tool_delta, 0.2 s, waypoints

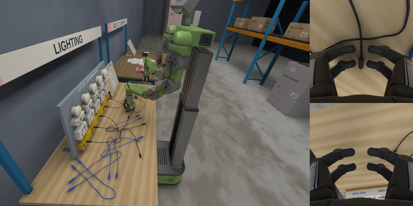R -37 718 1551, 0 100 0, -17 0 -99, 22, tips 18 -19 131, 18 19 131, -18 19 131, -18 -20 131. L -170 847 1158, 0 100 0, 69 0 -72, 22, tips 18 19 131, 18 -19 131, -18 -19 131, -18 19 131. Base. Camera 1636, 5 54 84, 100 -10 0

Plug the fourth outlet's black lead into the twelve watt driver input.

R500500500500500500499t500500500i500500500m500501500r500500500 L500500509500500500499t500500500i500500500m500500500r500500500 B500500500
